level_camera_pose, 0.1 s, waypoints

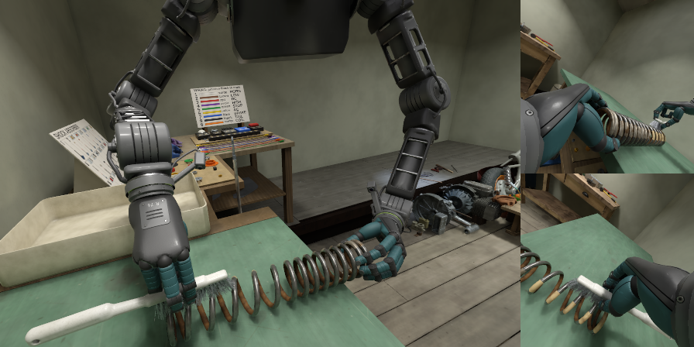R -130 270 271, 1 100 -4, 38 -4 -93, 11, tips 15 33 124, 24 59 126, 6 59 125, -10 43 56. L 153 320 387, -92 23 -33, -26 29 92, 54, tips 15 -12 124, 21 -79 125, 4 -83 125, -12 -80 121. Base. Camera 1182, -2 35 94, 100 7 0
R468567318501600496538496407011t500500500i500500500m500500500r500500500 L538580347408523467474529592054t500500500i500500500m500500500r500500500 B500500500

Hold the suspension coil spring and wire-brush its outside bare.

R463568316501600496538496407000t503521493i498487496m499491496r500499501 L538580347408523467474529592039t501483498i499506500m500508499r500503499 B500500499
